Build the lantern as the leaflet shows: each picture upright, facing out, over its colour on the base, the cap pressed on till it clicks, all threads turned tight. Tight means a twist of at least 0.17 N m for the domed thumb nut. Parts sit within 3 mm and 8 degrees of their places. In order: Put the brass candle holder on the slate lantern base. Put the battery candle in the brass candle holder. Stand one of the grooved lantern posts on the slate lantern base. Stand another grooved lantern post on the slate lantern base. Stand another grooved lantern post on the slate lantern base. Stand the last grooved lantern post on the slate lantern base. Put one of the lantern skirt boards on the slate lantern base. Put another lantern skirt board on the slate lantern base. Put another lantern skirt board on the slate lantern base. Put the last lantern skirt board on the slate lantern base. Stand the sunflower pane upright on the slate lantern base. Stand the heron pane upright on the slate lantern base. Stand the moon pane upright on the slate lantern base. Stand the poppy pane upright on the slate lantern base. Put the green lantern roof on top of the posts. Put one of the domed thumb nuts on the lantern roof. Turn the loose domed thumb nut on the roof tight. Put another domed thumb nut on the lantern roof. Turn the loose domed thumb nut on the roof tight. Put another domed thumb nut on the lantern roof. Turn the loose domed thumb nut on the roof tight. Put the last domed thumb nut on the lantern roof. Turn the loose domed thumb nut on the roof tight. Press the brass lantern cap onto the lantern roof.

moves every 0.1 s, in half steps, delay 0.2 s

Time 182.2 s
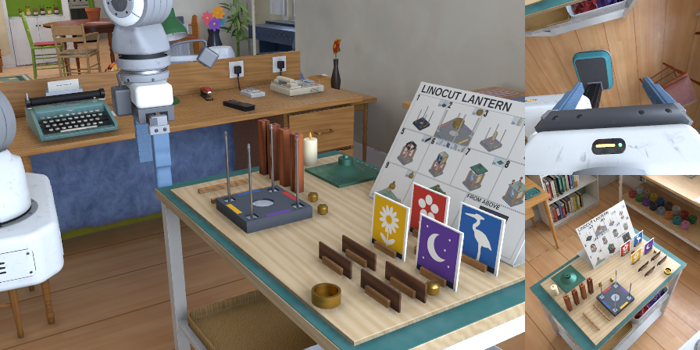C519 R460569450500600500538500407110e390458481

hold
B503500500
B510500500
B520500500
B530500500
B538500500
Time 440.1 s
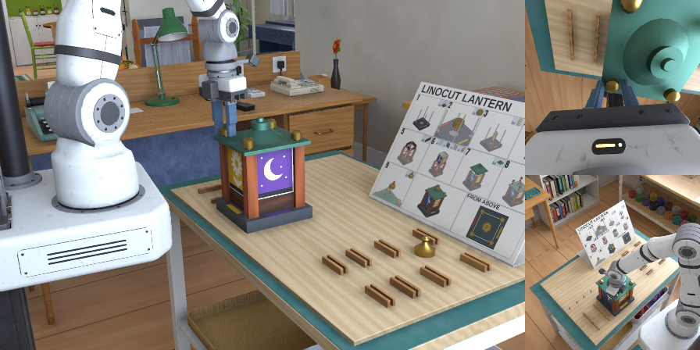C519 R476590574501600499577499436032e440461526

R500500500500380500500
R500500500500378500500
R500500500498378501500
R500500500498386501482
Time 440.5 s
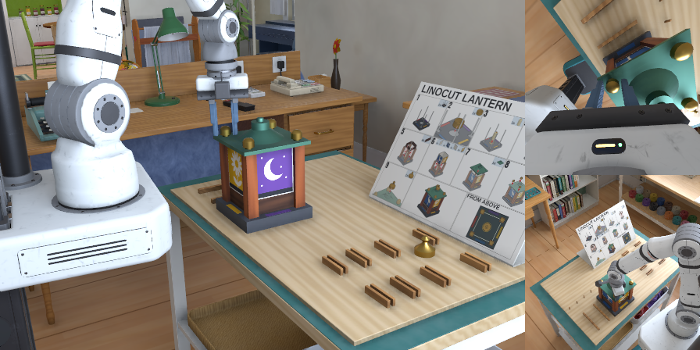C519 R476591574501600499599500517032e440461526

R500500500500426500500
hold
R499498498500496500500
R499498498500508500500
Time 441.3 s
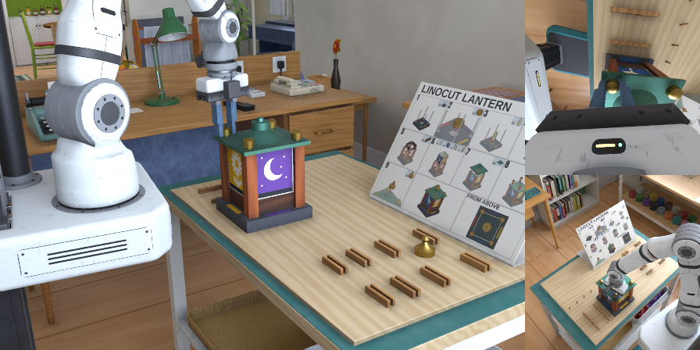C519 R476591574500600499588500548023e440461526

R499498498502626499500
R499498498500626500500
R499498498500626500500
R499498498500626500500
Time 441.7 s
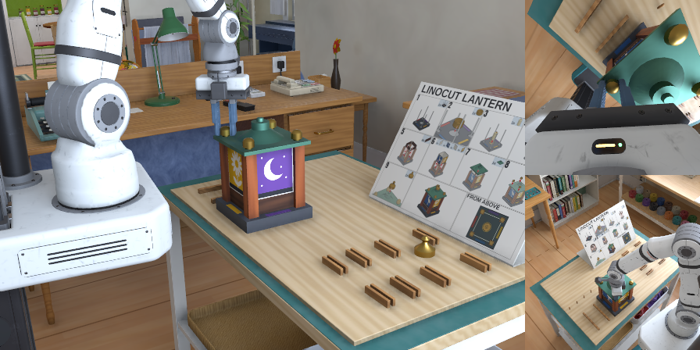C519 R476591574500600499596500473023e440461526

R499498498500626500500
R499498498500626500500
R499498498500624500500
R499498498501624498500
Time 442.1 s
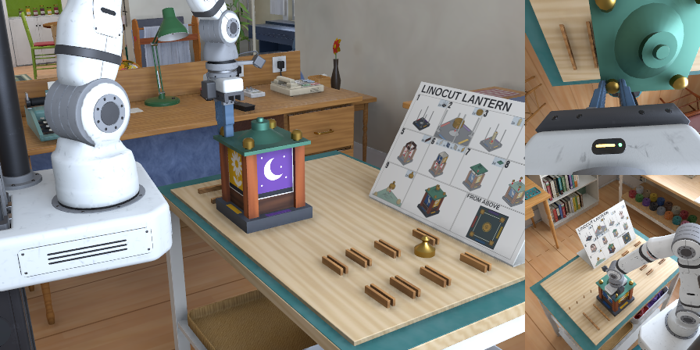C519 R476591574500600499539499408023e440461526

R499498498501626498500
R499500498502622499500
R499498498502606499500
R499498498500586500500
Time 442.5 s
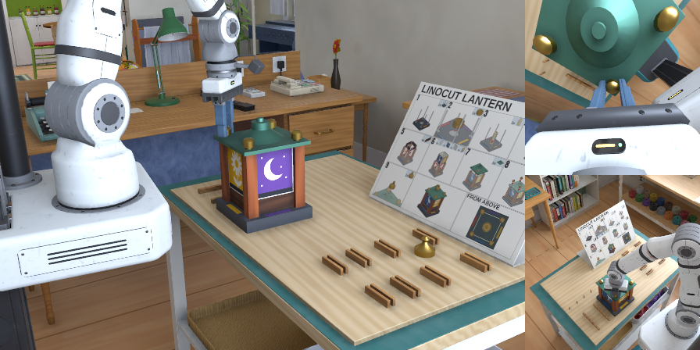C519 R476591574500600499444499417023e440461526

R499498498500562500500
R499498498500544500500
R499498498500530500500
R499498498500522500500
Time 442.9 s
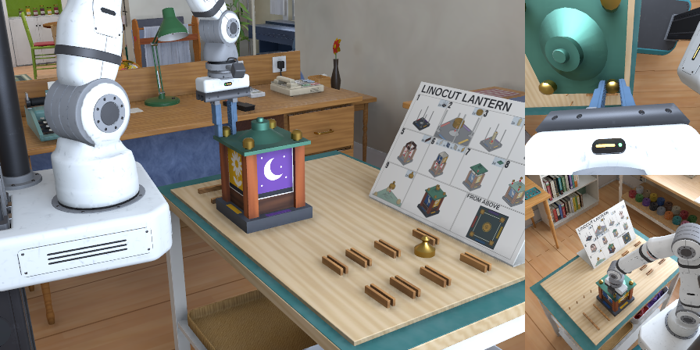C519 R476591574500600499413500450023e440461526

R499498498500516500500
R499498498500512500500
hold
hold
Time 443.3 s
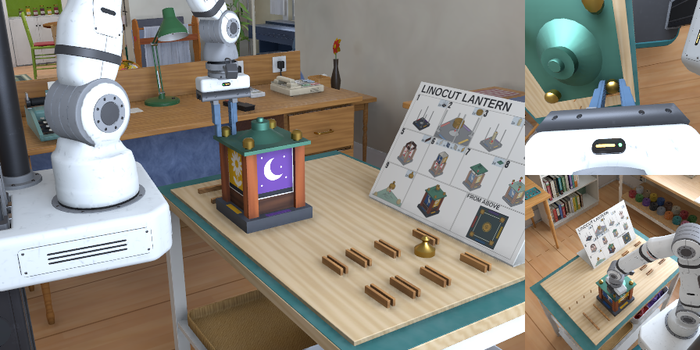C519 R476591574500600499407500463023e440461526

R499498498500502500510
hold
hold
hold
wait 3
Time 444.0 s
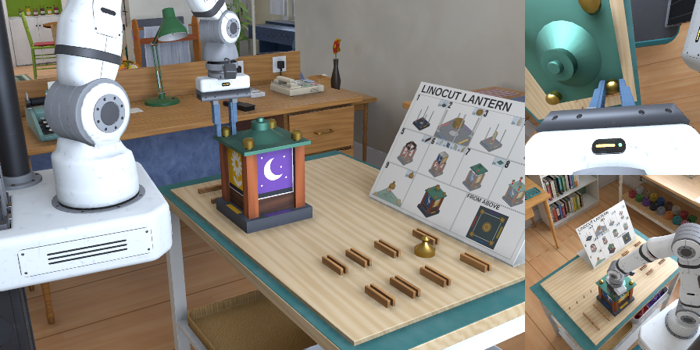C519 R476591574500600499406500465023e440461526

hold
hold
hold
R500478500
R500450500
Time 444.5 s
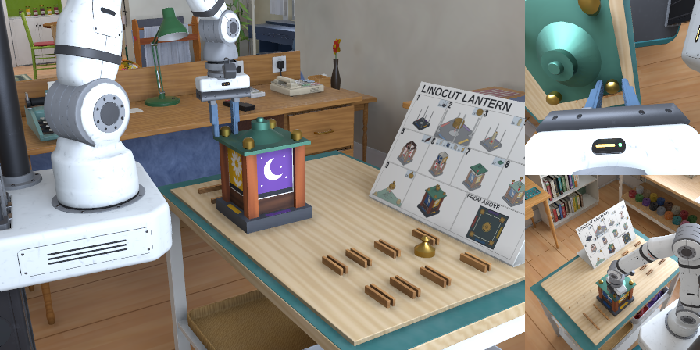C519 R476591574500600499406500465033e440461526

R505416496
R517400487
R553424467500502500500
R590464444500504500500
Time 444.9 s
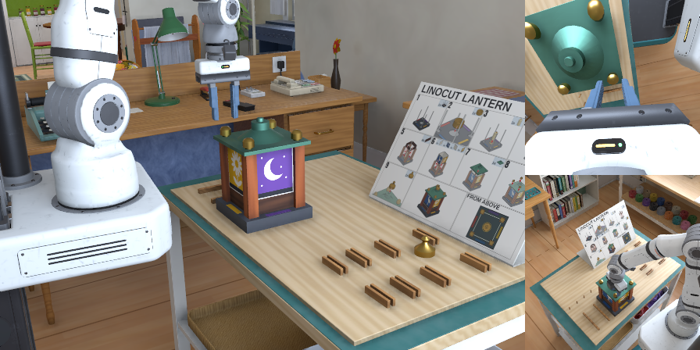C519 R477578574500600499406500465033e435459520

R612502432
R617522426498504501500
R616532425498504499500
R617538426499504498500
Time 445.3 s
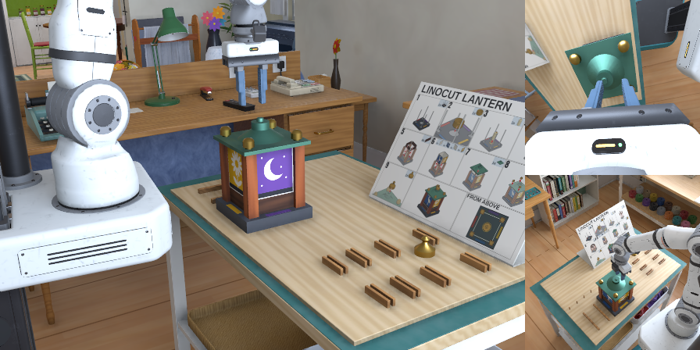C519 R495572562500600500406500467033e435458514

R615542427499504498500
R613546428499504498500
R611552428499504498500
R611556430499504498500
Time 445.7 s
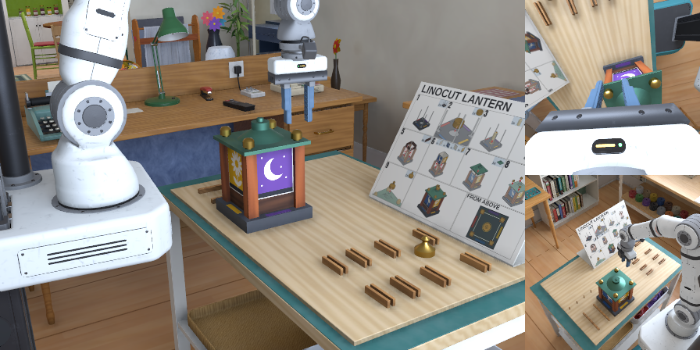C519 R521581546500600500404500470033e455463517

R609560430498504501500
R608562431498504501500
R606566433499504498500
R606570433499504498500
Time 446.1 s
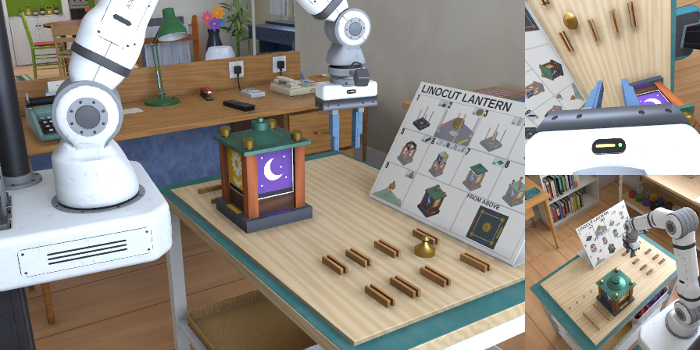C519 R541590533499600500404499473033e470470516

R604574434499504498500
R600578435499504498500
R585586446
R565590457499502498500
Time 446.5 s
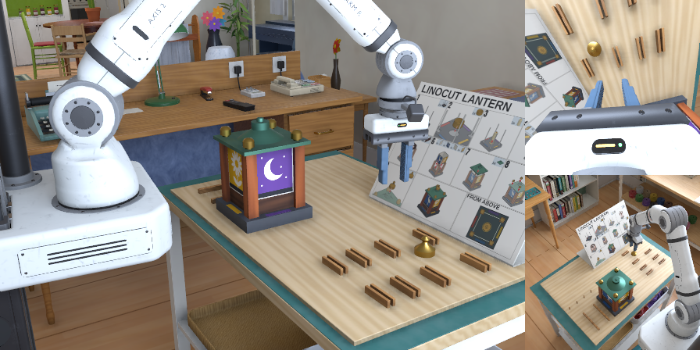C519 R562604520499600500403499476033e490483512

R539580475
R518560489
R503532497
R500512500
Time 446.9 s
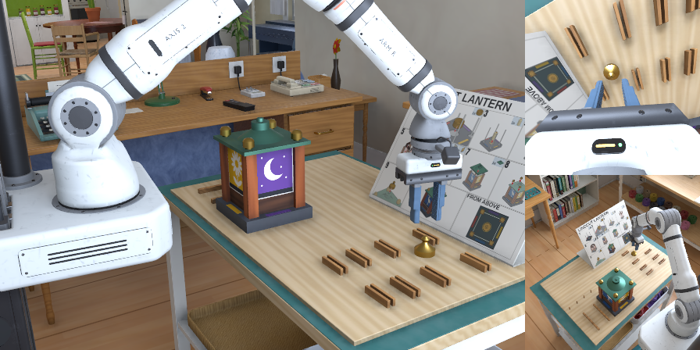C519 R574620513499600500403499477033e504498508

R500502500
hold
R498502501
R500514500
R500530500
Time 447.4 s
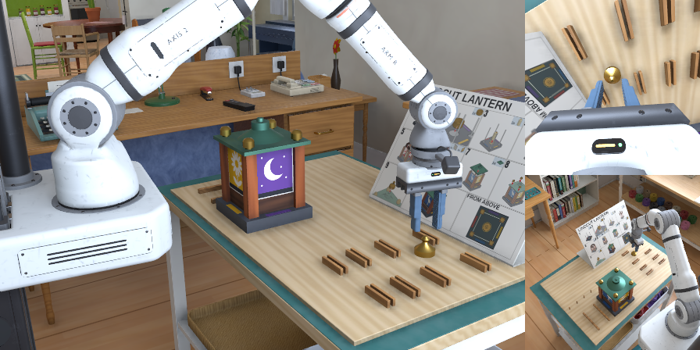C519 R574623513500600500403500477033e506501508

R500538500
R500534500
R500518500500502500500
hold
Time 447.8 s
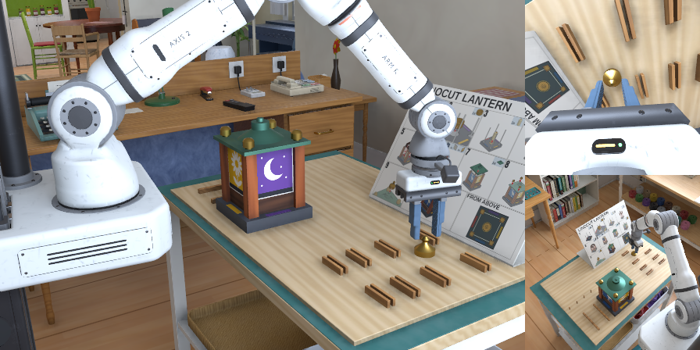C519 R574628513500600500403500477033e508504508

R500500500
R500500500500500500474
hold
hold
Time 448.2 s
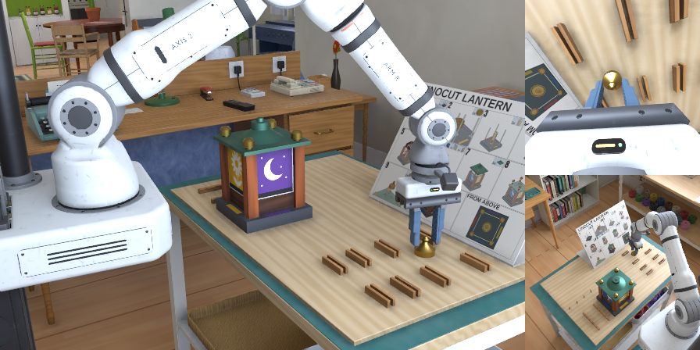C519 R574631513500600500403500478033e509505508

hold
hold
hold
hold
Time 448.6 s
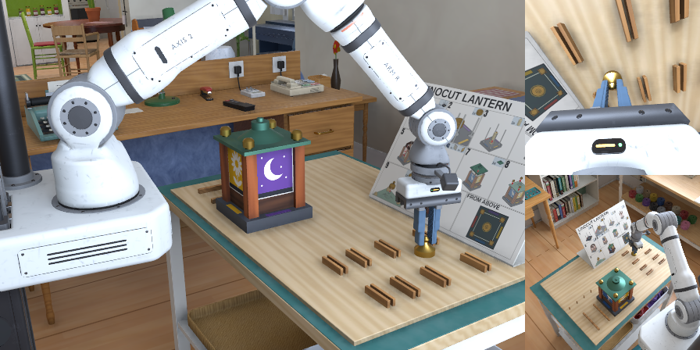C519 R574631513500600500403500478014e509506508

hold
R498478501
R497454503
R484426511
R467410524
R443408541
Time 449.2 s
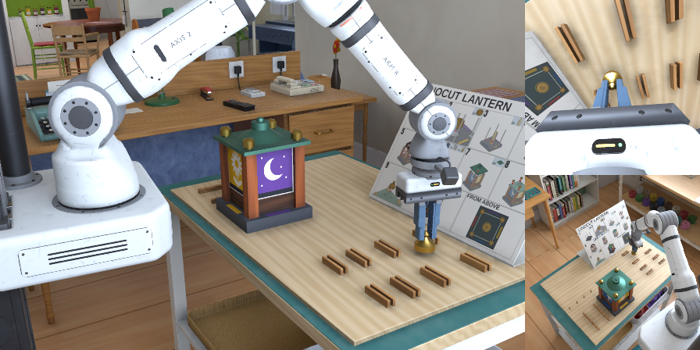C519 R574625513500600500403500478014e505500509

R422418555
R412428564
R408432565
R406434565
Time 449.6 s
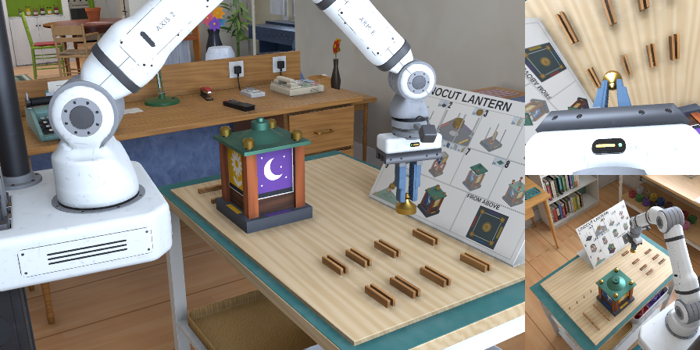C519 R563609520500600500403500478014e495487512

R406434565
R406434567
R408434567
R408434567
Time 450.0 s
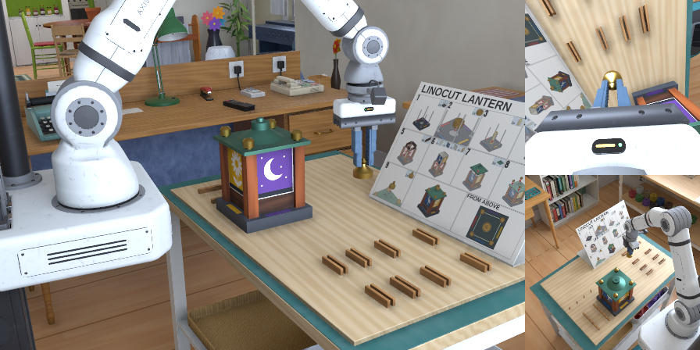C519 R544595534500600499403500478014e477474517

R408432567
R406432567
R406432567
R406434567
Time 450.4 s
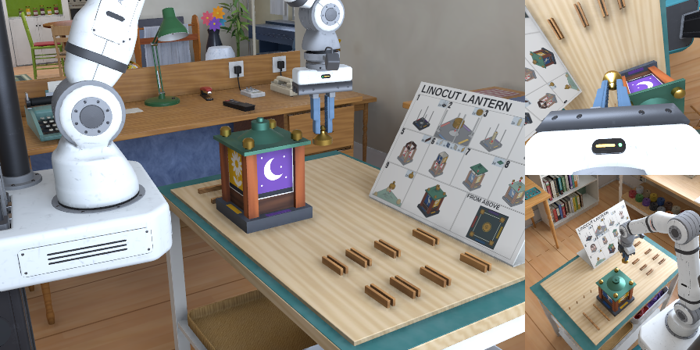C519 R525581547500600499403500478014e458465519

R410438564
R415464561
R427494553
R454522536
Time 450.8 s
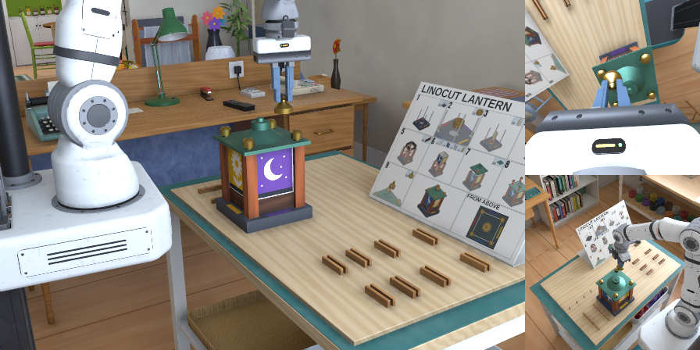C519 R506568561501600499403500478014e441459516

R482534517
R497526503
hold
hold
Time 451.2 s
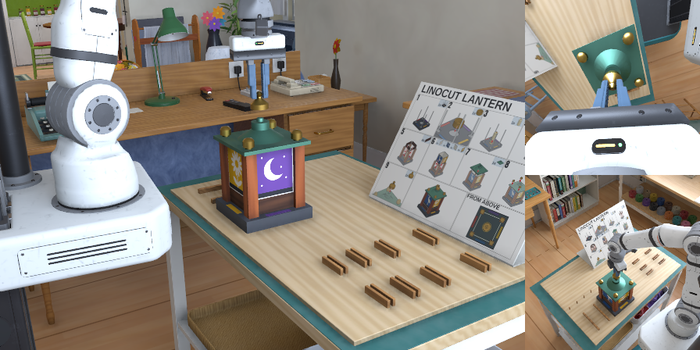C519 R496570568500600499403500478014e438459517

hold
R502510501
R502518499
R500520500
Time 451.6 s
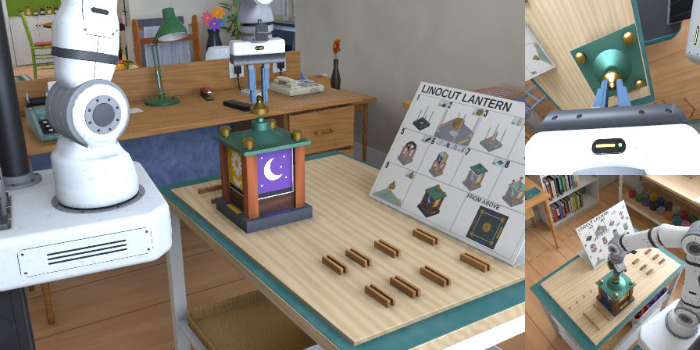C519 R496571568500600499403500478014e439459518

R499516498
R499514498
R500512500
hold
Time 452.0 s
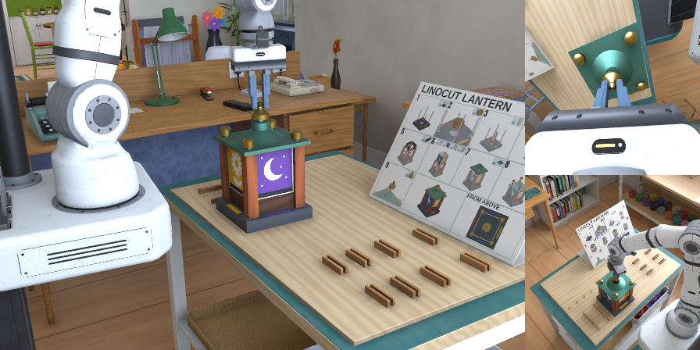C519 R496575568500600499403500478014e441460519

R500506500
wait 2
R500512500
R500516500
R500522500
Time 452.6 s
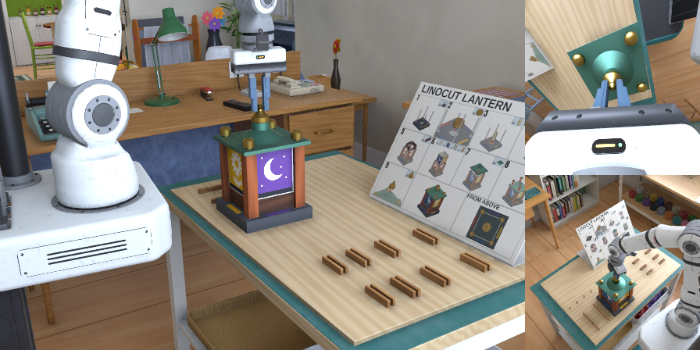C519 R496576568500600500403500478014e441460520

R500526500
R500524500
R500522500
hold
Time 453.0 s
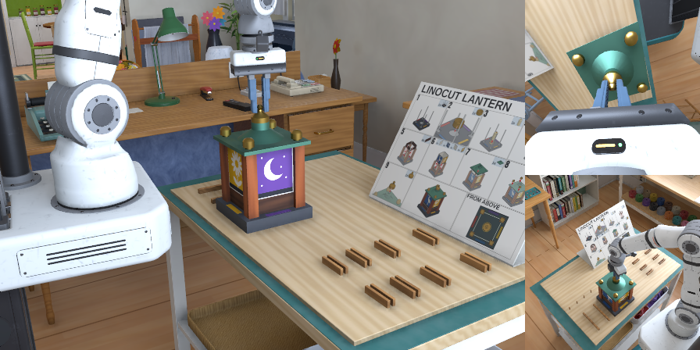C519 R496577568500600500403500478014e442460520

hold
R500516500
R500510500
R500502500
R500498500
R500496500
